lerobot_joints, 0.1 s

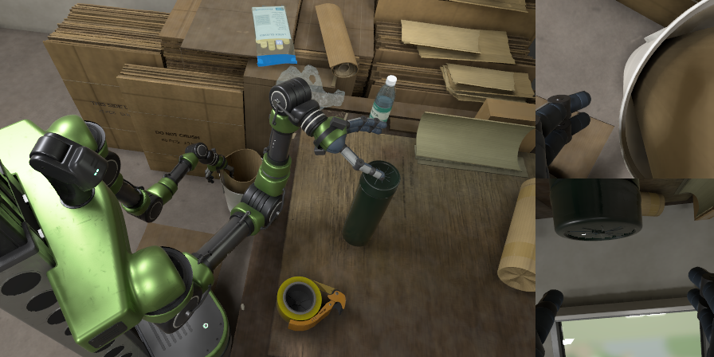R joints -19 70 98 -102 -105 -89, 630 -269 1084, 68 -68 -28, 71 71 0, 123, tips 0 -71 145, 12 70 147, -12 70 147. L joints 28 11 75 38 -60 113, 554 404 263, 8 1 -100, 90 -43 7, 72, tips 0 48 146, 12 -41 147, -12 -42 147. Torso joints 168. Camera 78 -581 1781, 35 46 -82, 81 -59 2
{"right_j1.pos": -18.9, "right_j2.pos": 70.2, "right_j3.pos": 98.5, "right_j4.pos": -102.3, "right_j5.pos": -105.0, "right_j6.pos": -88.9, "right_grip.pos": 98, "right_thumb_x.pos": 0.0, "right_thumb_y.pos": -70.7, "right_thumb_z.pos": 145.4, "right_index_x.pos": 11.5, "right_index_y.pos": 69.7, "right_index_z.pos": 146.7, "right_middle_x.pos": -11.5, "right_middle_y.pos": 70.1, "right_middle_z.pos": 146.8, "left_j1.pos": 28.2, "left_j2.pos": 10.6, "left_j3.pos": 74.6, "left_j4.pos": 38.4, "left_j5.pos": -60.1, "left_j6.pos": 113.0, "left_grip.pos": 57, "left_thumb_x.pos": 0.0, "left_thumb_y.pos": 47.5, "left_thumb_z.pos": 146.2, "left_index_x.pos": 11.5, "left_index_y.pos": -41.1, "left_index_z.pos": 146.8, "left_middle_x.pos": -11.5, "left_middle_y.pos": -41.8, "left_middle_z.pos": 146.9, "t1.pos": 168.4}

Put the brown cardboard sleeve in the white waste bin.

{"right_j1.pos": -18.9, "right_j2.pos": 70.2, "right_j3.pos": 98.5, "right_j4.pos": -102.3, "right_j5.pos": -105.0, "right_j6.pos": -88.9, "right_grip.pos": 98, "right_thumb_x.pos": 0.0, "right_thumb_y.pos": -70.9, "right_thumb_z.pos": 145.7, "right_index_x.pos": 11.5, "right_index_y.pos": 69.6, "right_index_z.pos": 146.8, "right_middle_x.pos": -11.5, "right_middle_y.pos": 70.0, "right_middle_z.pos": 146.8, "left_j1.pos": 28.2, "left_j2.pos": 10.6, "left_j3.pos": 74.3, "left_j4.pos": 38.5, "left_j5.pos": -59.8, "left_j6.pos": 112.8, "left_grip.pos": 48, "left_thumb_x.pos": 0.0, "left_thumb_y.pos": 38.8, "left_thumb_z.pos": 145.2, "left_index_x.pos": 11.5, "left_index_y.pos": -37.3, "left_index_z.pos": 146.9, "left_middle_x.pos": -11.5, "left_middle_y.pos": -38.0, "left_middle_z.pos": 146.9, "t1.pos": 168.4}
